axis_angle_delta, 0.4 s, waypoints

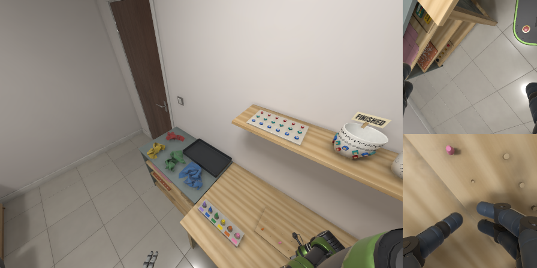R 222 -528 862, 3 -8 -100, 28 -96 9, 16, tips 0 -17 145, 12 16 146, -12 16 146. L 166 211 1012, 48 -5 -88, -87 8 -48, 126, tips 0 75 145, 12 -74 147, -12 -74 147. Base. Camera 115 -4 1845, 76 -3 -65, -4 -100 0

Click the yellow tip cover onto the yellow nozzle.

right position: -4.7 -8.5 -2.0; rotation: -0.30 0.37 -0.88 1.3; gripper: 1.5; thumb: 0.0 -0.1 0.0; index: 0.0 0.0 0.0; middle: 0.0 0.0 0.0
left position: 0.0 0.0 0.0
base: 0.0 0.0 0.0
